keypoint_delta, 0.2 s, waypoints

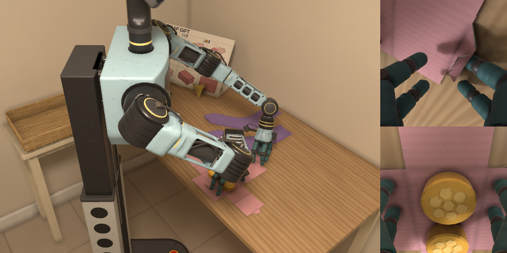R 171 1019 985, 0 100 0, -80 0 -61, 110, tips 19 -63 131, 19 64 131, -19 64 131, -19 -63 131. L 313 1004 1107, -10 92 -38, 49 38 78, 35, tips 19 26 131, 19 -26 132, -19 -25 131, -19 25 131. Base. Camera 1032, 2 61 80, 100 -3 0

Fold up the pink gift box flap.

R500507499488501490511500510t500501500i500497501m500494502r500502501 L483504488499499497504502504t500500501i500500500m500499500r500500501 B500500500
